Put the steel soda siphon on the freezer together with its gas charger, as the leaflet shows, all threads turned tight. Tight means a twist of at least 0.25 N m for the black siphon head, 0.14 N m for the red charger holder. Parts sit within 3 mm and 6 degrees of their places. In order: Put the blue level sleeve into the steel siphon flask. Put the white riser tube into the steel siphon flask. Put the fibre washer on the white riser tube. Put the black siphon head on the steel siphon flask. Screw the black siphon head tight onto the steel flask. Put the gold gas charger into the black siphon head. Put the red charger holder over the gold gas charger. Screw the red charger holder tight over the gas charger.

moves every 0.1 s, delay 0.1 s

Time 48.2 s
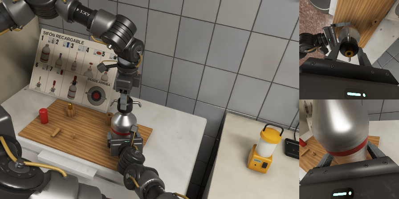C535 R492690458483531594598500518096e533649340 L493652455500600500527500596052e431566458

L500500501500557500500e499495497
L500500501500557500500
L500500501500556500500e500499499
L500500501500556500500e500501500
L500500501500557500500e501503502
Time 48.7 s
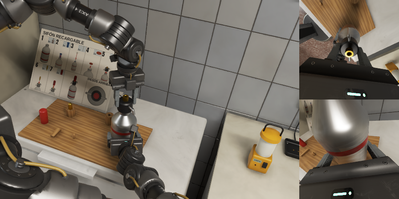C535 R492690458483531594598500518096e533649340 L493652455500600500596500529052e430563456

L500500501500557500500e500501501
L500500501501557500500e500500500
L500500501501557500500e500499499
L501500501500557500500e500499499
L501500501500558500500e500501500
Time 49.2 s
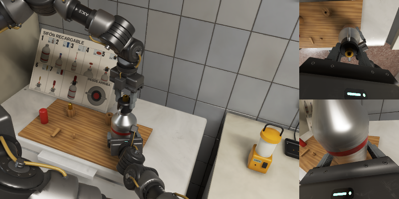C535 R492690458483531594598500518096e533649340 L492653455500600500576500435052e430563457

L501500501500557500500e500501500
L500500501500557500500e500500500
L501500501500557500500e500500499
L501500500500558499500e500499499
L501500500500558499500e500500500
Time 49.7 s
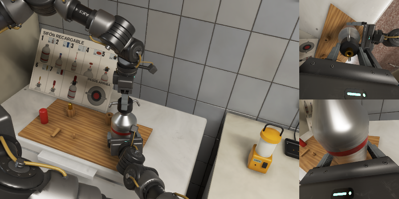C535 R492690458483531594598500518096e533649340 L492653455500600500486500401052e430563457

L501500500500557499500e500500501
L501500500500557500500e500500500
L501500500500557500500e500499499
L501500500500557500500e500500499
L501500500500557500500
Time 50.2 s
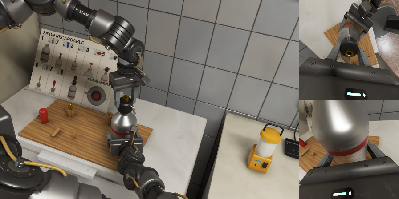C535 R492690458483531594598500518096e533649340 L493653455500600500409500459052e430563457

L501500500500558500500
L501500500500558499500
L500500500500557499500
L500500500500543499500
L500500500500522499500
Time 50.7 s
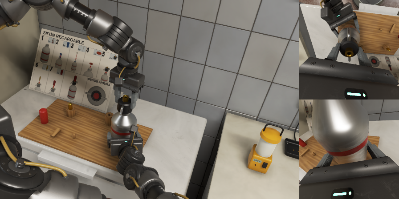C535 R492690458483531594598500518096e533649340 L493653455500600500416500554052e430559453

hold
hold
L500500500500499500512
hold
hold
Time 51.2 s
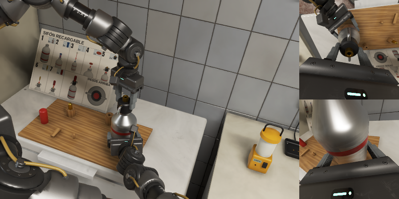C535 R492690458483531594598500518096e533649340 L493653455500600500422500562062e430558451

hold
hold
L500496500500486500500
L500491500500463500500
L500487500500446500500
L500486500500440500500
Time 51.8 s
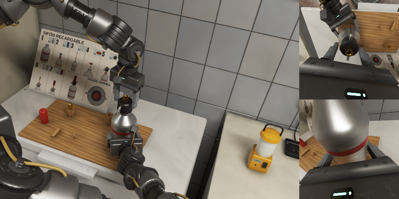C535 R492690458483531594598500518096e533649340 L493651455500600500410500543064e430558452

L500490500500440500500e500509511
L500496500500440500500
L500499500500440500500
L500500500500440500500
L499500500500440500500
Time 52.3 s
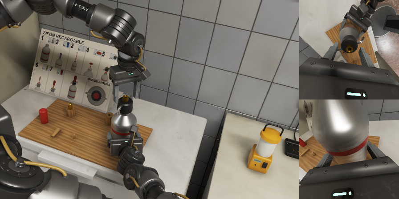C535 R492690458483531594598500518096e533649340 L493647455500600500418500442064e430563457

L500500500500441500500e502508504
L500500500500440500500e501503500
L500500500500440500500e500500499
L500500500500440500500e500501500
L500500500500440500500e500500500
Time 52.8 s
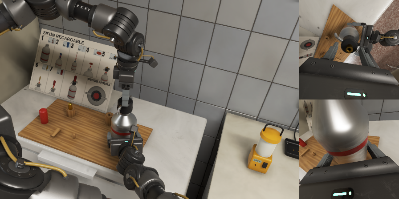C535 R492690458483531594598500518096e533649340 L493647455500600500511500401064e431566459

L500500500500440500500e500499499
L500500500500440500500e500499500
L500500500500440500500e500500500
L500500500500440500500e500500500
L500500500500439500500e500500500
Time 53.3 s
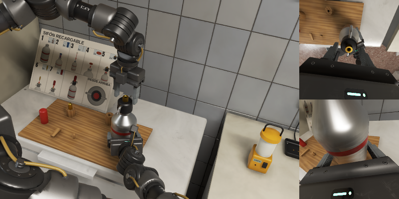C535 R492690458483531594598500518096e533649340 L493647455500600500592500460064e431566459

L500499500500439500500e499499500
L500500500500439500500e500499499
L500500500500440500500e500501500
L500500500500440500500e500501500
L499500500499439500500e500500500
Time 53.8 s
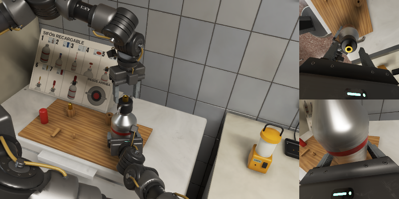C535 R492690458483531594598500518096e533649340 L493647455500600501580500560064e431566459

L499500500499439500500e500499500
L500500500500440500500e500500500
L500500500500440500500e501502501
L500500500500440500500e500502501
L500507501500455500500
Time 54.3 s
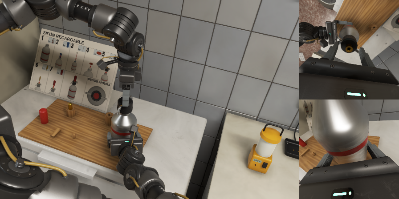C535 R492690458483531594598500518096e533649340 L493647455500600500486500599064e431566459

L500517500500478500500
L500519500
L500510500
hold
hold
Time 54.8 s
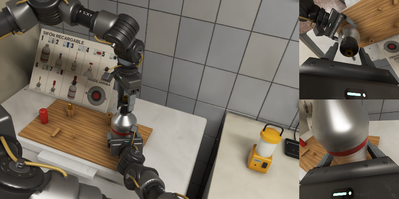C535 R492690458483531594598500518096e533649340 L493653455500600500448500585064e432571461

hold
L500500501500500500482
hold
hold
hold
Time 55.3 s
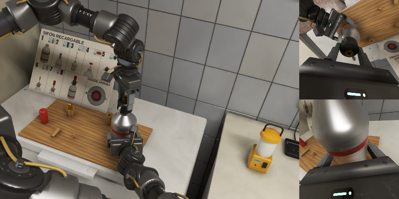C535 R492690458483531594598500518096e533649340 L493653455500600500448500585053e432571461

L500500500500505500500e498496499
L500500500500523500500e498491496
L500500500500543500490
L500500500500553500500
L500500500500555500500
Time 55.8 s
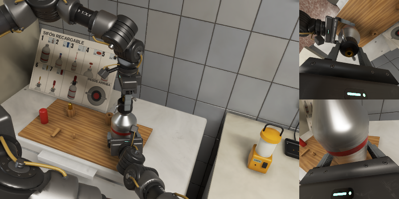C535 R492690458483531594598500518096e533649340 L493653455500600500485500599053e431568460

L500500500500556500500
L499500501500556500500
L499500501500556500500e499495497
L500500501500555500500e500498498
L500500501500555500500e500499499
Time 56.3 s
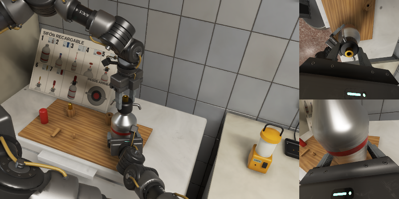C535 R492690458483531594598500518096e533649340 L493653455500600500574500567053e430564457

L500500501500555500500e500500500
L500500501500555500500e500501501
L500500501500555500500e500500500
L500500501500556500500e500500500
L500500501500556500500e500500500
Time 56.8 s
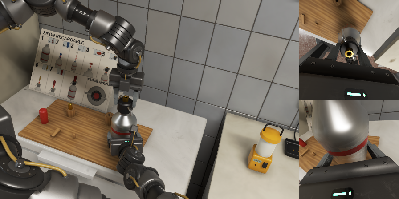C535 R492690458483531594598500518096e533649340 L493653455500600500597500478053e430564457

L500500501500556500500e500502501
L501500501500556500500e499502501
L501500501500555499500
L501500501500556499500e500498499
L501500500500556499500e500500501
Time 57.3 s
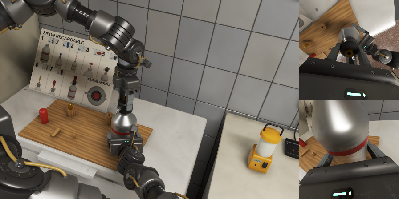C535 R492690458483531594598500518096e533649340 L492653455500600500536500407053e430564457

L501500500500555499500e500501502
L501500501500555499500e500500501
L501500500500555499500e500500500
L501500500500556500500e500500500
L501500500500554500500e500502502
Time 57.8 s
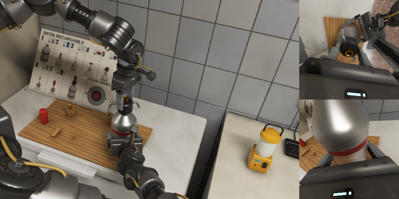C535 R492690458483531594598500518096e533649340 L492653455500600500451500413053e430563457

L501500500500545500500
L501500500500534500500e500501500
L501500500500526500500
L501500500500521500500
L501500500500516500500
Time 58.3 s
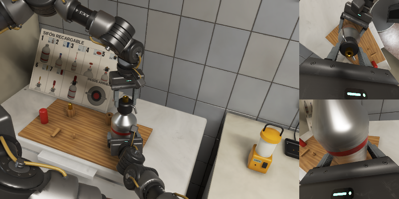C535 R492690458483531594598500517096e533649340 L493653455500600500404500471053e431564457

L500500499500512500500
R500500500 L500500499500511500500e500502502
L500500500500509500500
hold
hold
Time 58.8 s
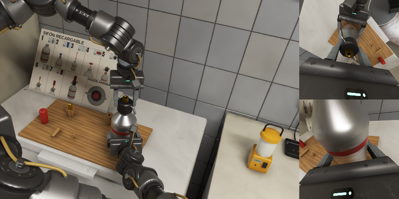C535 R492690458485531594599500516096e533650340 L493653455500600500401500487053e430564457

L501500500500503500515
hold
hold
hold
hold
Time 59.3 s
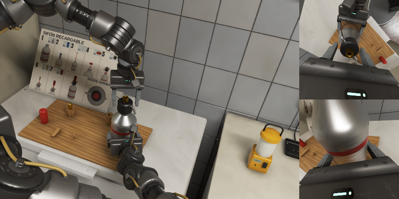C535 R492690458484531594598500517096e533649340 L493653455500600500401500489068e431564457

L499500500
hold
hold
L500498500
L500487500
L498475501500498500472
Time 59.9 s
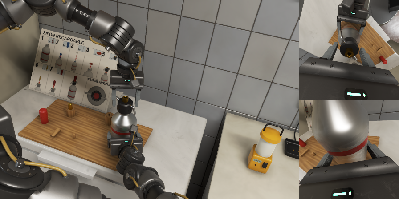C535 R492690458483531594598500517096e533649340 L493653455500600500401500490068e430563457

L489470506499490499500
L478475512497481499500
L466487520496470497500
L459502524495462496500
L457516526496458495500
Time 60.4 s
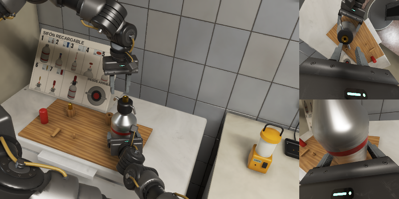C535 R492690458483531594598500518096e533649340 L485642460502600498406501465040e420556465

L459524525497458494500
L462529523498459493500
L463531523499459493500
L463532523499459493500
L463532523499459493500e463522527
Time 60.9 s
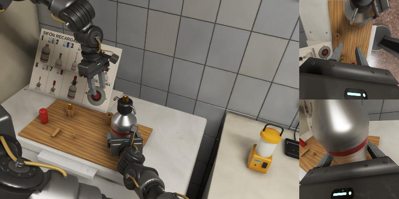C535 R492690458483531594598500518096e533649340 L465654473516599499453507412040e398566491

L463532524499459493500
L462533524499459493500
L462532524499460493500
L462532524499460493500
L464530523499462494500e476521511
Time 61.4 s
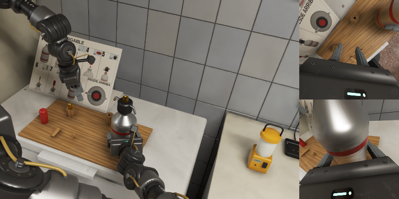C535 R492690458483531594598500518096e533649340 L446670486525596512524506403040e380578503

L466528521499465494500e480518508
L474521516500473495500
L482515511500481497500
L491507506500490499500
L497502502
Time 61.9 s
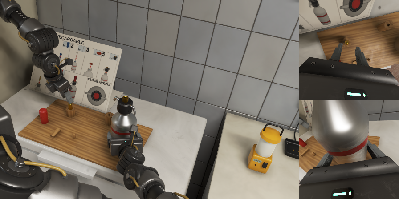C535 R492690458483531594598500518096e533649340 L431683495524594524571500429040e370587508

hold
hold
L502509502
L504517505
L505522506
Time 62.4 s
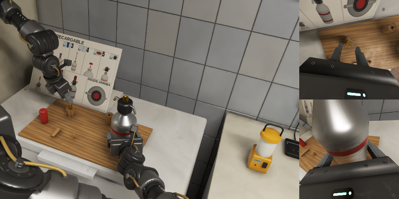C535 R492690458483531594598500518096e533649340 L431686496523594525573500431040e370588508

L505520506
L504516505
L503513503
L502508502
L501505501
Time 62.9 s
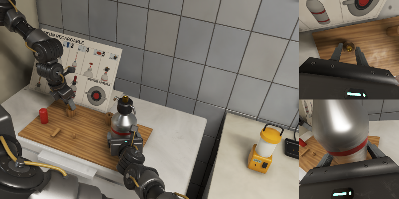C535 R492690458483531594598500518096e533649340 L433695499523594525573500431040e372596509

hold
hold
hold
L501500500500500500472
hold
L500500500
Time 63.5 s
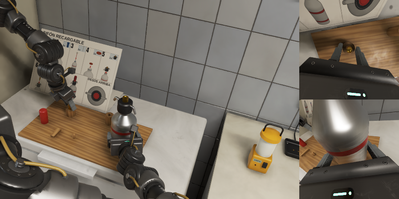C535 R492690458483531594598500518096e533649340 L433695499523594525573500431038e373597509

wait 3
L500500500500500500494
hold
hold
L500486500
L501472499
L507459495500502500500e501468495
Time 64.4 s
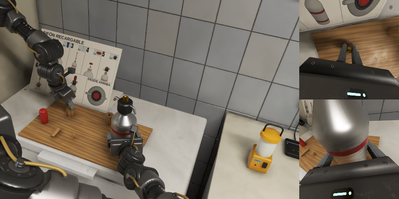C535 R492690458483531594598500518096e533649340 L433694499523594525573500431016e372596509

L515454490500504500500e510463491
L524453485500506500500
L529455481500508500500
L532457479500509500500
L532457479500509500500
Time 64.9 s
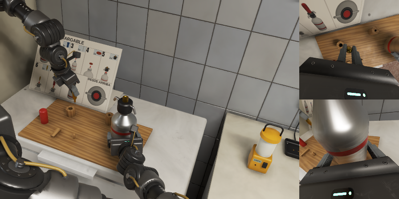C535 R492690458483531594598500518096e533649340 L441671493526594523567500426016e377579505

L532456478500509500500
L531457478500509500500
L531457478500509500500e519470479
L532458479500509500500e518471478
L533459478500509500500e520474477
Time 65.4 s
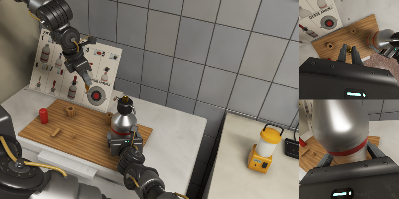C535 R492690458483531594598500518096e533649340 L457649482529594519554500416016e386564496

L535462476500509500500e522479477
L538468474500509500500e526483476
L540474473500509500500e529487475
L542481472500509500500e531491474
L542488472500509500500e532496473
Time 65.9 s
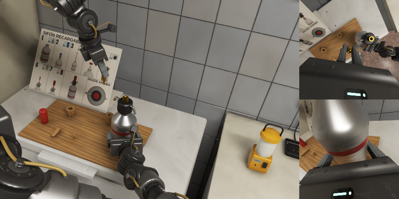C535 R492690458483531594598500518096e533649340 L475631469531594514540501408016e399554483

L539495473500508499500e531501476
L534501476500507499500e528504479
L522509485
L511514493500502500500
L503511499
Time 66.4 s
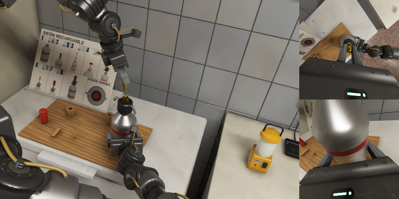C535 R492690458483531594598500518096e533649340 L493630456532594510528501404016e413554471

hold
hold
hold
hold
L500505501
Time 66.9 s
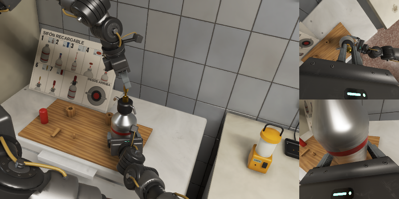C535 R492690458483531594598500518096e533649340 L494632455533594510528500404016e415556471

L499509501
L499512501
L500512500
L500510500
L500506500
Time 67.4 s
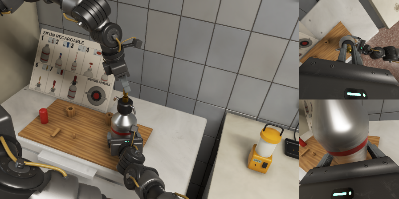C535 R492690458483531594598500518096e533649340 L494637456533594510528500404016e416558472

hold
hold
hold
L500501500500500500514
hold
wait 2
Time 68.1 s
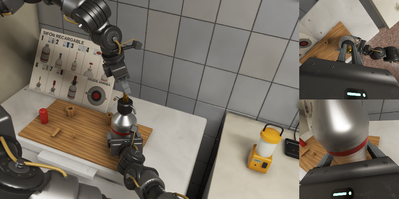C535 R492690458483531594598500518096e533649340 L494638456533594510528500404023e416559473

hold
hold
hold
hold
L500486500
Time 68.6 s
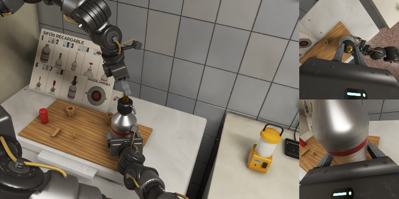C535 R492690458483531594598500518096e533649340 L494639456533594510528500404030e416559473

L497473501500500500522
L483470505499496501500
L467479511498490503500
L454493516497486504500
L447507517497483505500e469495521
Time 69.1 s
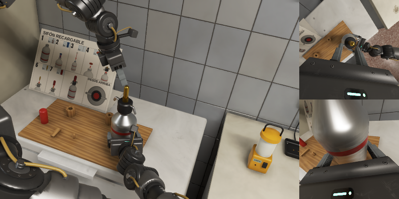C535 R492690458483531594598500518096e533649340 L487629458531595511533500406044e410553474

L447520517497483505500e471503523
L450528516496483505500e475511525
L453535515495483504500e477518526
L455537514495483504500
L455538513496484504500
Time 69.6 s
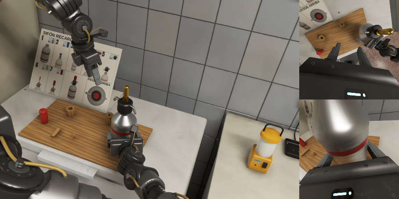C535 R492690458483531594598500518096e533649340 L462638466520597512559498420052e396556486

L456538512496484504500
L456538513495484504500
L456537513495484504500
L456537513496484504500
L456537512496484504500e472525518
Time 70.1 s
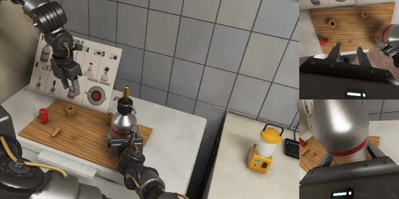C535 R492690458483531594598500518096e533649340 L440658474511599509580496440052e384569499

L456537512496484504500e471525516
L457536512496484503500e467527515
L458536512496484503500e466528513
L461533511496485503500e468527510
L470525509497489503500e474520507
